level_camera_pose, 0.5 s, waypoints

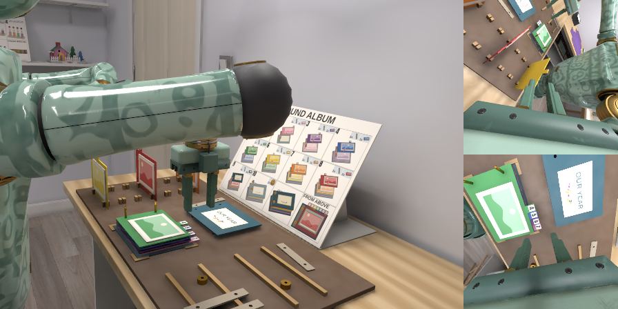R -51 302 752, 0 100 0, 86 0 51, 40. L -346 211 1071, 25 56 -79, -44 -66 -61, 22. Camera 401, 1 25 97, 100 -5 0
R487576438500600500586500551040 L413553518525556421456434439022

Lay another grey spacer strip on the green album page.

R528580428500600500589500546040 L409556519532568434426474438022
